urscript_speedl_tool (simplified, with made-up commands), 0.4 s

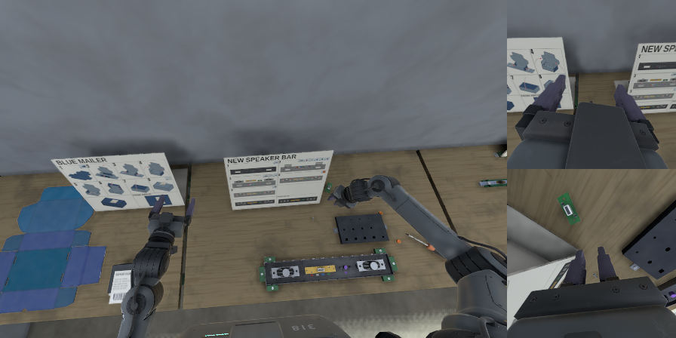R 385 868 190, -7 100 6, 76 9 -64, 25. L -266 634 135, 0 46 89, 99 15 -8, 94. Base. Head -4 68. Camera 946, 0 93 38, 100 0 0

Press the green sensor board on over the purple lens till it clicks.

right: speedl(in_tool([0.172, -0.071, 0.023, 0.07, -0.04, -0.48]), a=5)
right: rq_move(187)
left: speedl(in_tool([0.000, 0.000, 0.000, 0.00, 0.00, 0.00]), a=5)
left: rq_move(0)
set_base([0.000, 0.000, 0.000])
set_head([0.00, 0.00])
